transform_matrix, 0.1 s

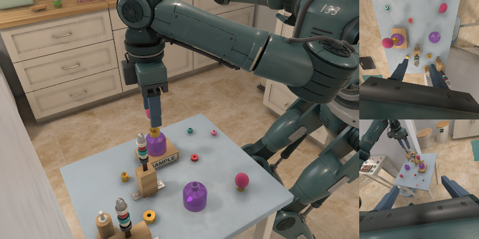R 347 -135 357, 54 64 -55, 71 -69 -12, 110. L 589 249 237, 0 2 -100, -13 99 2, 55. Base. Camera 606 738 590, -12 -78 -61, -99 17 -3
right matrix: 0.456 0.710 0.536 0.347 0.327 -0.694 0.641 -0.135 0.828 -0.116 -0.549 0.357; gripper: 0.110
left matrix: -0.992 -0.129 -0.001 0.589 -0.129 0.992 0.015 0.249 -0.001 0.015 -1.000 0.237; gripper: 0.055
base: 0.000 0.000 0.000

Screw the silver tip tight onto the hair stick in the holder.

right matrix: 0.456 0.710 0.537 0.347 0.328 -0.694 0.641 -0.134 0.828 -0.116 -0.549 0.357
left matrix: -0.991 -0.137 -0.002 0.568 -0.137 0.990 0.014 0.249 0.000 0.014 -1.000 0.259
